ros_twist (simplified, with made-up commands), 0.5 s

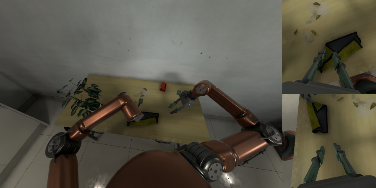R 356 -449 86, 23 36 -91, 84 -54 0, 37. L 481 -211 86, 25 -29 -92, -96 -19 -20, 32. Camera 225 -46 743, 48 -36 -80, -60 -80 0

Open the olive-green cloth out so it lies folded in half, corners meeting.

right_twist: {linear: {x: 0.035, y: 0.057, z: -0.028}, angular: {x: -0.01, y: 0.01, z: -0.13}}
right_gripper: {position: 0.031}
left_twist: {linear: {x: -0.020, y: -0.005, z: -0.006}, angular: {x: -0.11, y: 0.10, z: 0.64}}
left_gripper: {position: 0.032}
